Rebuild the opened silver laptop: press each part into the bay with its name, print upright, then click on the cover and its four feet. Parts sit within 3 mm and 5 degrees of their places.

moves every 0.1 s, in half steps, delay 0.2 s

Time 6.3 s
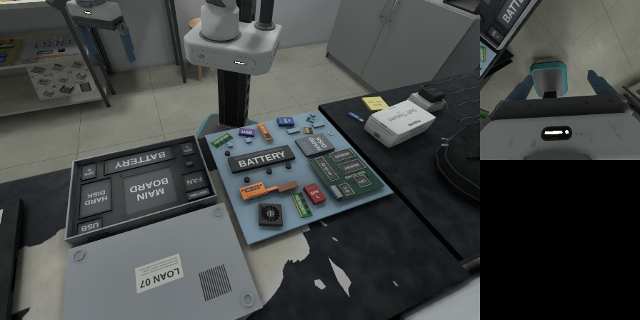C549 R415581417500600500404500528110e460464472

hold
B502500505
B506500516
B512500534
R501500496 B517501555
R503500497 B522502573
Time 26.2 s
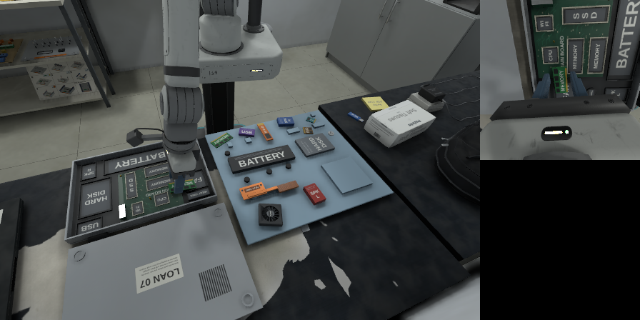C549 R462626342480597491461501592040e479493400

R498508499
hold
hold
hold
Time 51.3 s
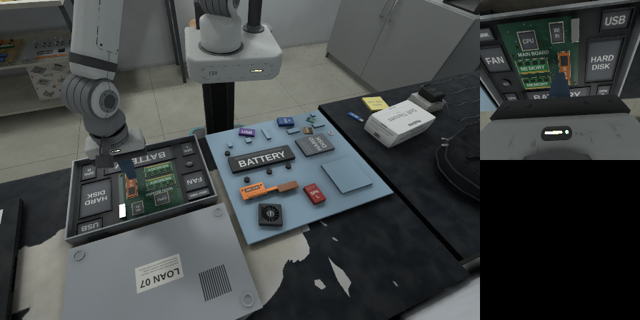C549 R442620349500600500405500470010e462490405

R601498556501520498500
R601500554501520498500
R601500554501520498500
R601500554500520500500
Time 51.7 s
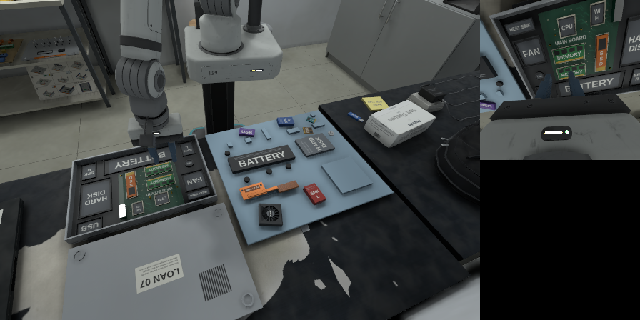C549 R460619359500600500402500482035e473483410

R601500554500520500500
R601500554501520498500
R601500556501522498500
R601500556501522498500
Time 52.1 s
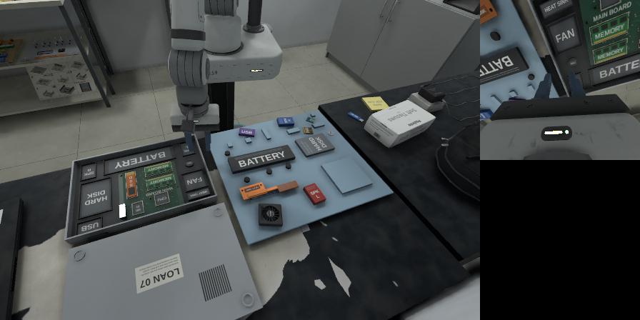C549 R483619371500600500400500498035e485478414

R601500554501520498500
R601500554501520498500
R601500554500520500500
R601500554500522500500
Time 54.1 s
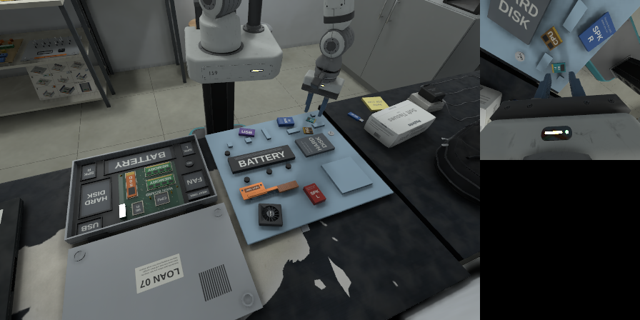C549 R565624415500600500413500548035e537480437

R501510498
R501520498
R501526498
R501522498
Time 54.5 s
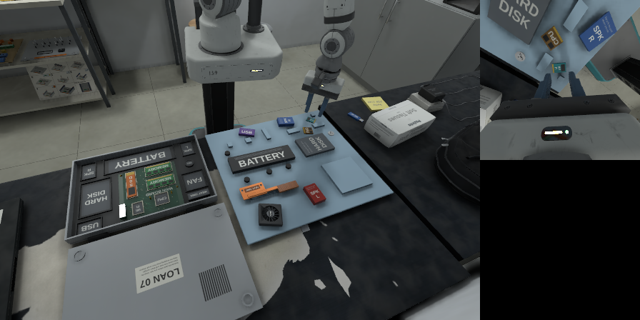C549 R565626415500600500413500548035e538481436

R500514500
R500508500
R500504500
hold
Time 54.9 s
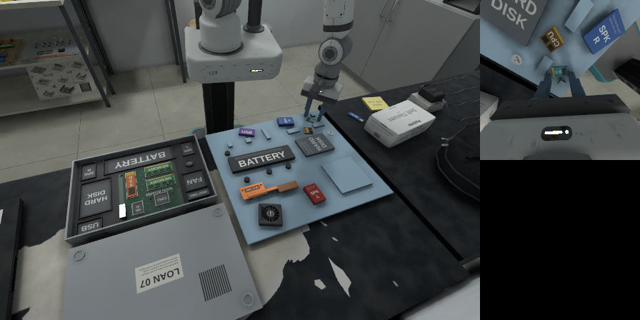C549 R565629415500600500413500548035e540484435

hold
R498500499500502500489
hold
R499500502500500500500
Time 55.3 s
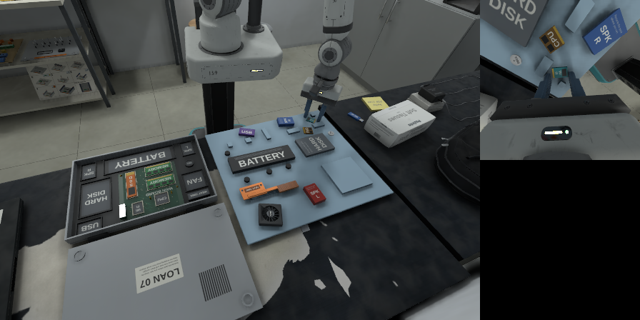C549 R565630415500600500413500549034e540484434

hold
hold
hold
R500484500
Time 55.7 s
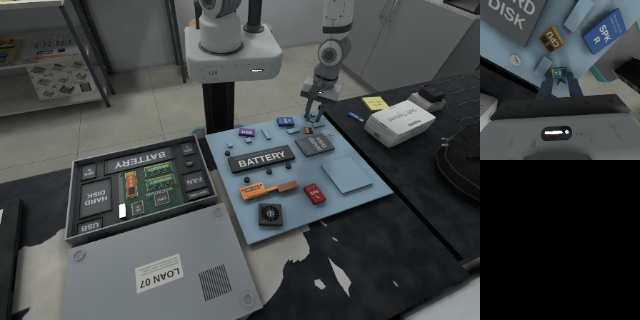C549 R565630415500600500413500549029e540484434

R497466497
R478454485500496500500
R456454470500492500500
R433466451500478500500
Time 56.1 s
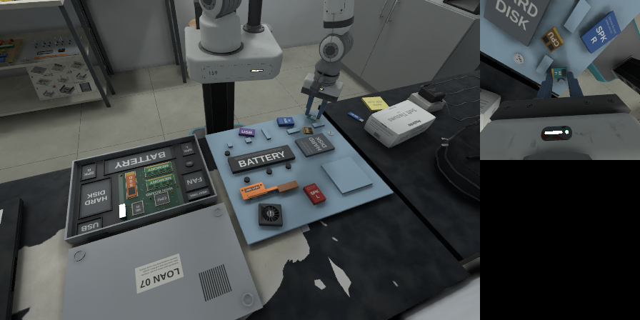C549 R563624414500600500412500548029e536480436

R416482440499464502500
R405496434499452502500
R405500434499446502500
R405500434500442500500
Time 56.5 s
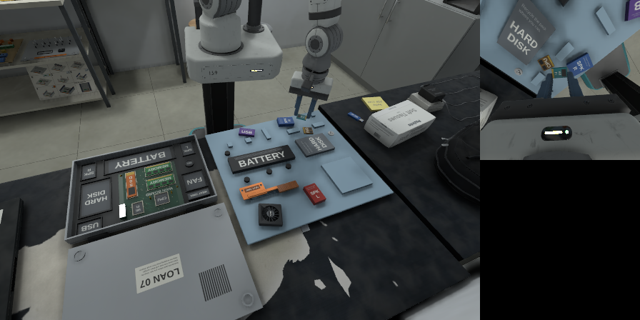C549 R548620403500600500404500527029e524476431

R405500434499442502500
R405500434499442502500
R405500434499442502500
R406500432498440499500
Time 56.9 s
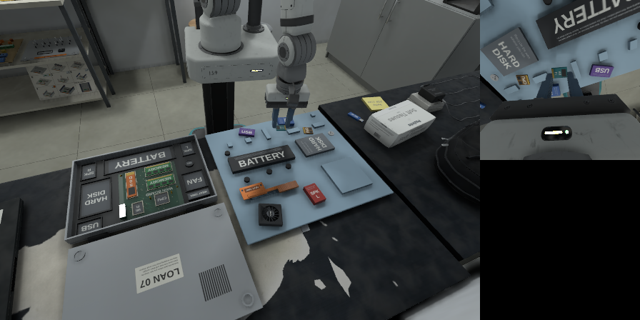C549 R529620390500600500401500487029e512476423

R406500432497440501500
R405500434499442502500
R405500434499442502500
R406500432499442502500
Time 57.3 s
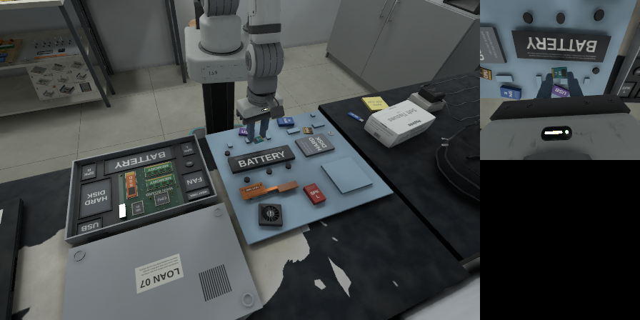C549 R510619377501600500414501449029e500478416

R407500434499442502500
R407500434499442502500
R405500434497440501500
R405500434498440499500
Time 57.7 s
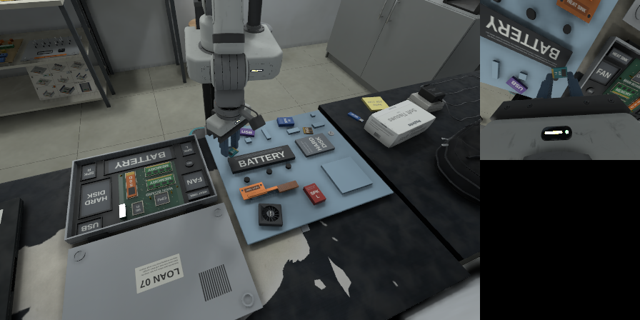C549 R491619363501600500442501419029e489481410

R407500434500442500500
R407500434499442502500
R407500434499442502500
R407498434497442501500
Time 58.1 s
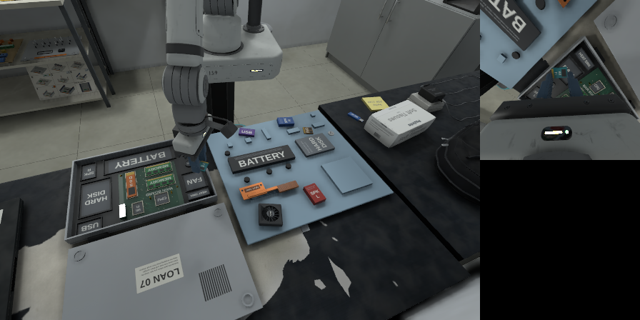C549 R470620348501600500484500401029e478487405

R407498434497442501500
R407502434499448502500
R411506436499456502500
R423514445500470500500
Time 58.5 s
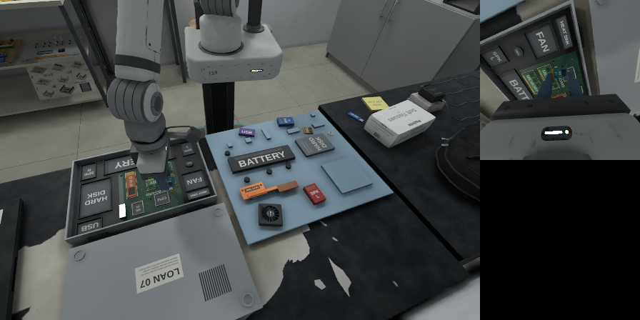C549 R451620335501600500522500403029e468495399

R439520457500484500500
R461522474499494502500
R482520487497498501500
R495512496
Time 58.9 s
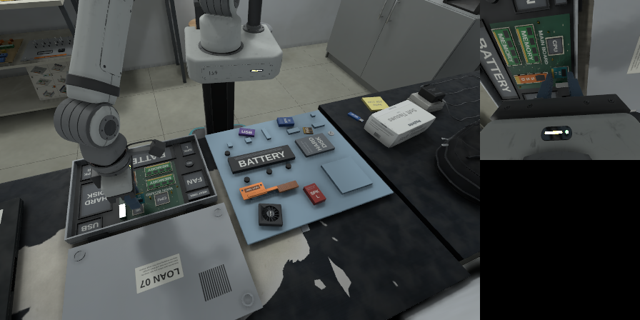C549 R440623327501600500533500406029e461505394

R498504499
hold
hold
hold
hold
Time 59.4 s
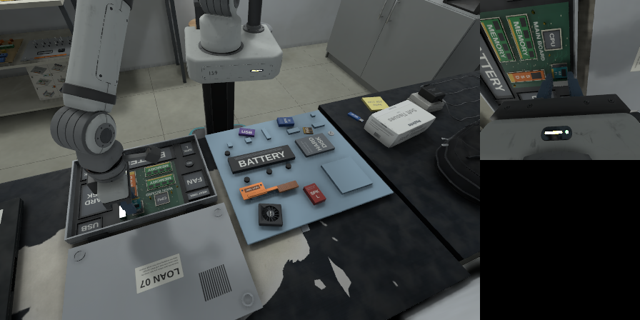C549 R439625327500600499533499406029e460506394

R500508500
R500516500502500501500
R500520500
R500516500
R500512500
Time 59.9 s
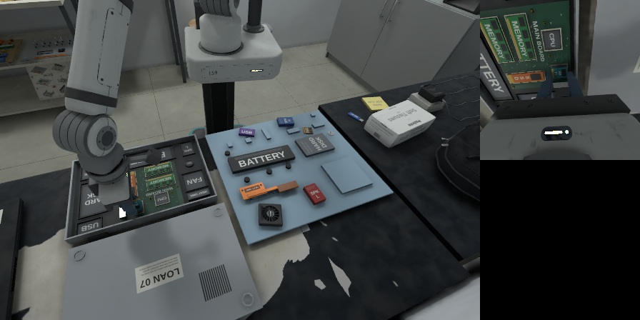C549 R439627326500600500533500406029e460508393

R500508500500500500510
R500504500500500500506
hold
hold
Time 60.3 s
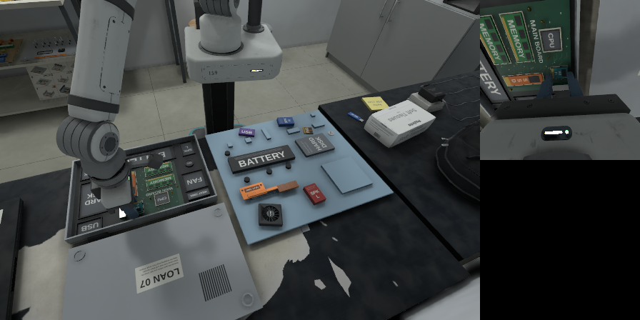C549 R439629326500600500533500406039e460509392

R500498500
R500494500
R502490501
R509490505
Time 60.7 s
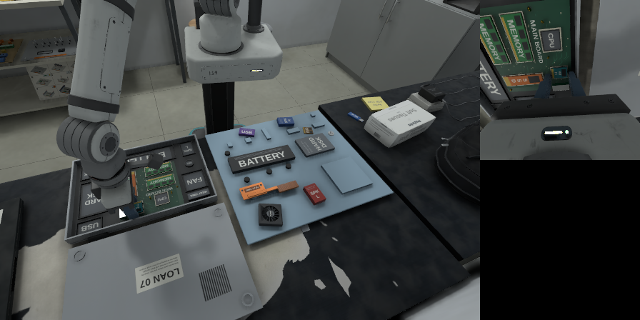C549 R439629326500600500533500406035e460509392

R515496506
R513498505
R506500502
hold
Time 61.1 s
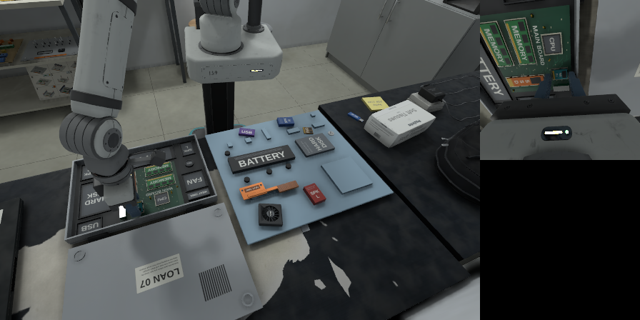C549 R441628327500600500533500406035e461507393

R500500500501500498473
hold
R500500500500500500500
hold
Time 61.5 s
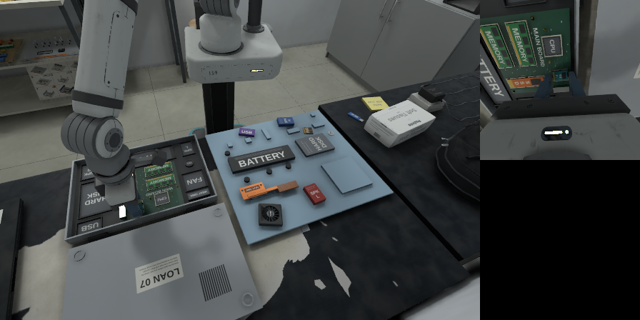C549 R442628327501600501533500406027e461507393

hold
hold
R500502500
R500516500
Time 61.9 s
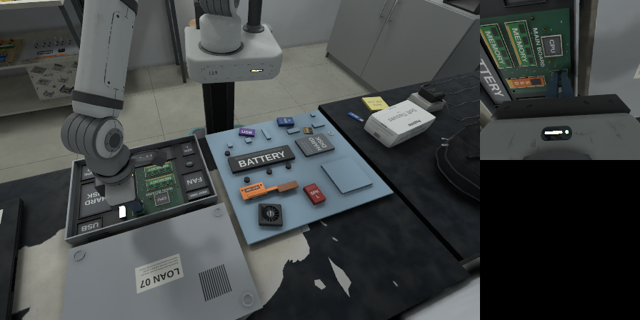C549 R442628327500600500533500406006e461507393

R500528500
R499532502
R500538500
R500540500
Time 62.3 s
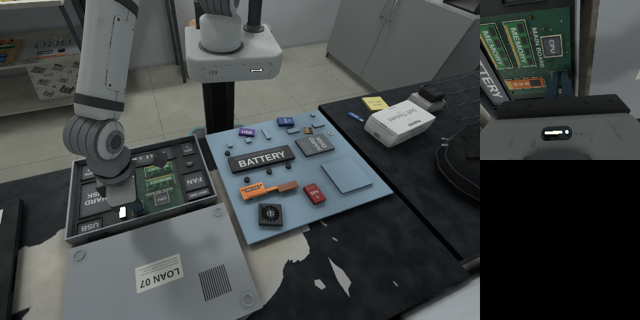C549 R442629327500600500533500406006e461508392

hold
hold
R500524500
R501504503
R506472507
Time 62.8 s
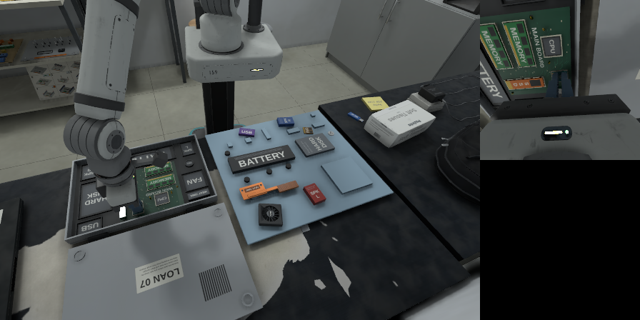C549 R442629327500600500533500406006e461509392

R517444517500496500540
R542440542500484500540
R565462566500474500540
R581484580500464500540
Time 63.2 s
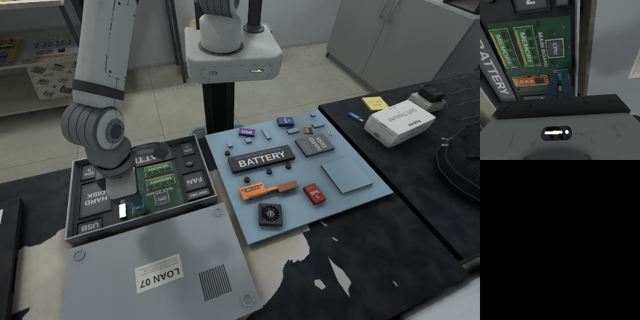C549 R447620333500600501539500408018e464500397

R583492585500458500537
R585498586501456498500
R585500586501456498500
R585500586501458498500
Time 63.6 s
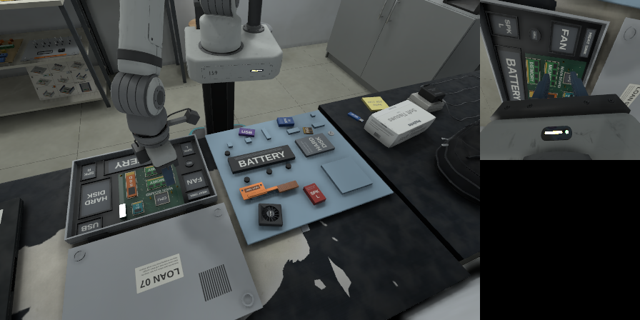C549 R464619350501600500564500423054e473488405

R583500585500458500500
R584500583500458500500
R584500583500456500500
R585500586501456498500
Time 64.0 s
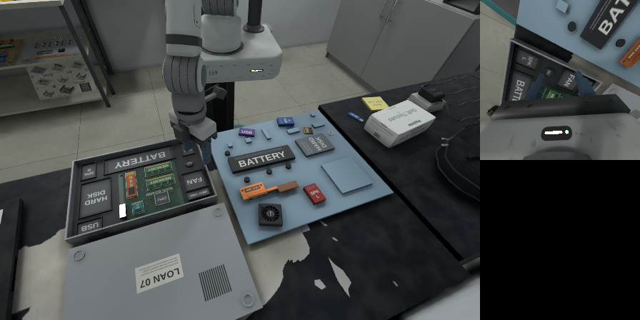C549 R479619365500600500582500442060e482480412

R583500585501456498500
R584502583501458498500
R582506583500460500500
R573512573502470501500
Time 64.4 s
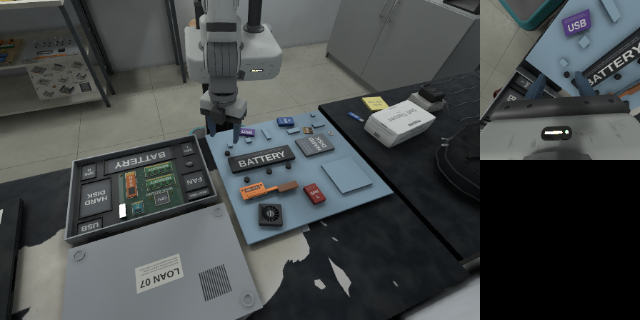C549 R496619382501600500595499470060e492475419

R559518559502482501500
R538522536501492498500
R518520520
R506512507
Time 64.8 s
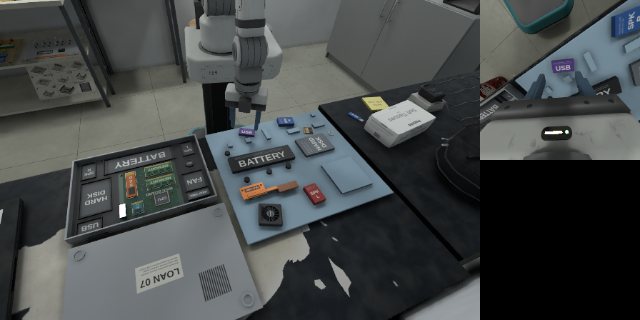C549 R508622395500600500599500485060e501475421

hold
R500500500
hold
hold
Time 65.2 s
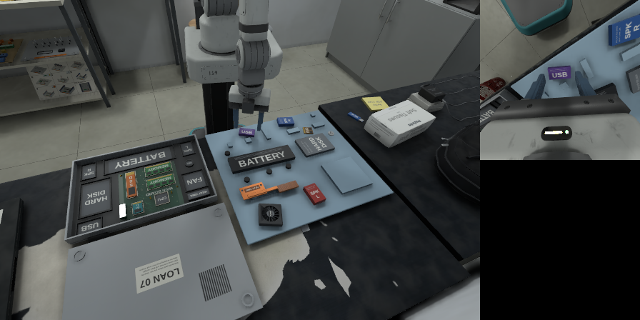C549 R509624396501600500599499485060e502476419

hold
R500510500
R500518500
R501520498
R500516500
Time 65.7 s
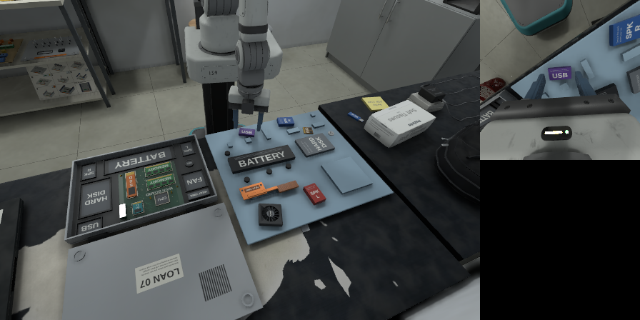C549 R509626395501600500599499485060e503477418

R500512500
R500508500
hold
hold
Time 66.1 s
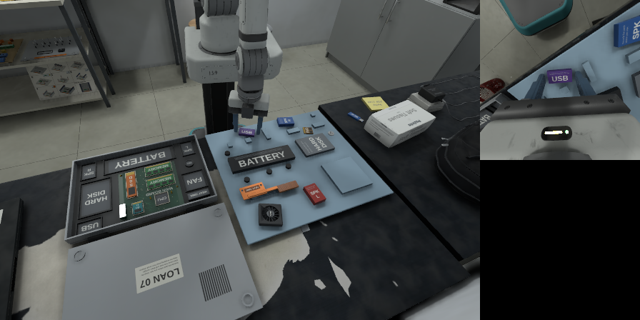C549 R509628395501600500599499485060e503479415

R500500500499500502478
hold
hold
hold
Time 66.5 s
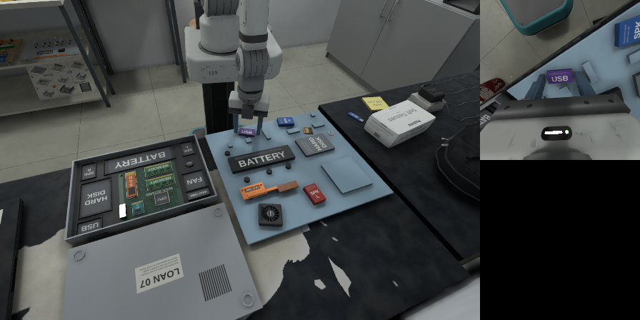C549 R509628395500600500599500485059e504479415

hold
hold
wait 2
R499482502
R496466499500502500500
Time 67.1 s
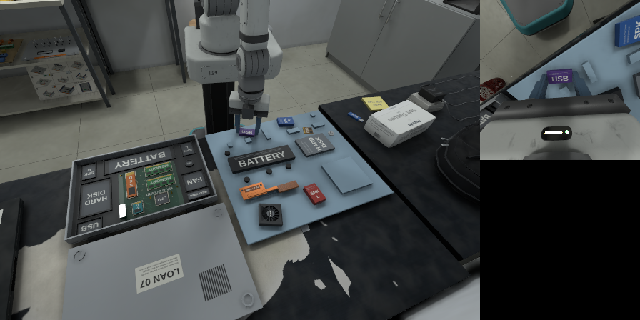C549 R509628395500600500599500485049e504479415

R480454484500506500500
R460454465502516501500
R435466445503536499500
R420482431500558500500
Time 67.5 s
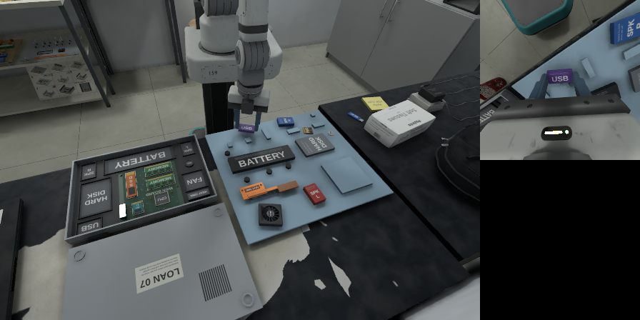C549 R505621392500600500598500480049e499474421

R412496423500574500500
R412500423499580502500
R411500425499582502500
R412500423499582502500
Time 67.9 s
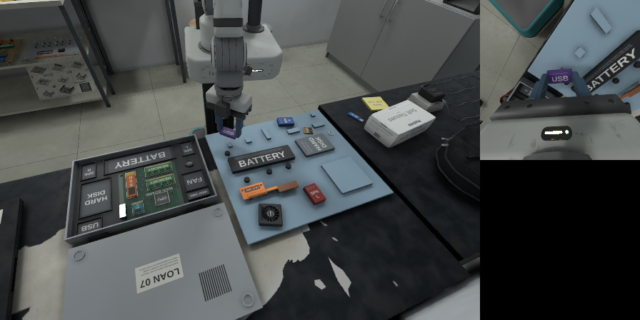C549 R491618380501600501583500444049e487476417

R412500423499582502500
R412500423499580502500
R413500424499580502500
R413500424500582500500
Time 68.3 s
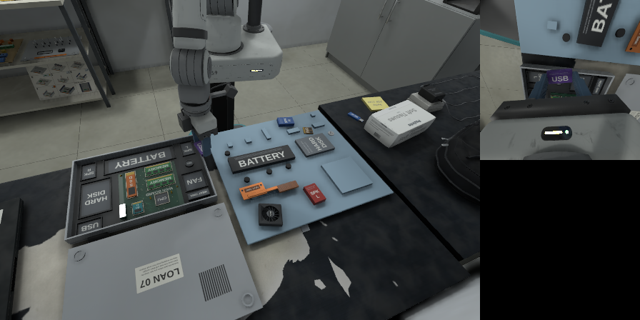C549 R473618364501600501538500408049e477482411

R412500423500582500500
R411500425500582500500
R411500425499582502500
R412500423499582502500
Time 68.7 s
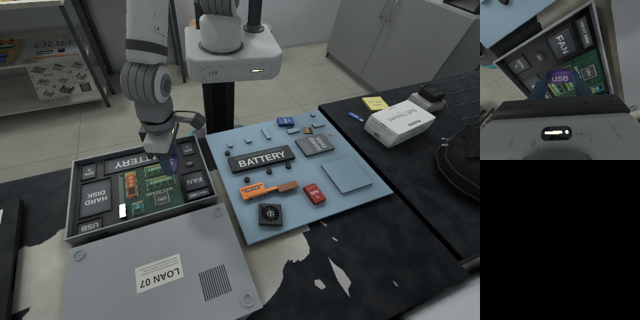C549 R455618348501600501482501402049e467490404

R412500423499582502500
R413500424499580502500
R413502426499578502500
R417506427497570501500
